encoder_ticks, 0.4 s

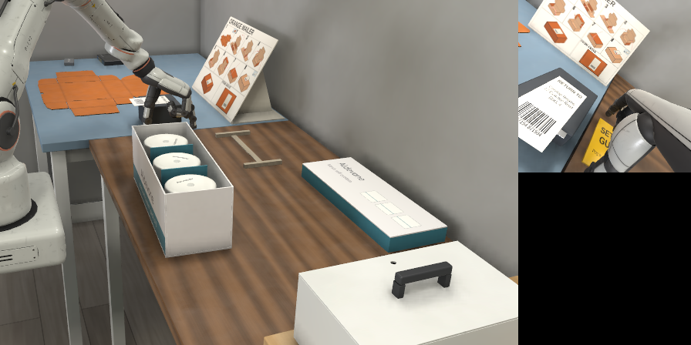R joints -54 41 85 -60 46 74, 558 524 34, 0 0 -100, 100 4 0, 84, tips 21 -6 177, 22 138 178, 9 62 106, -14 57 94, -30 56 84. Torso joints 472. Base. Camera 116 -1153 655, 37 84 -41, 92 -38 5
1436,2510,3019,1364,2570,2890,84,21,-6,177,22,138,178,9,62,106,-14,57,94,-30,56,84,472,0,0,2048

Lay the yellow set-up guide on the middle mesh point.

1437,2525,3022,1350,2555,2918,84,21,-5,177,21,137,178,8,62,105,-14,57,94,-30,56,84,473,0,0,2048
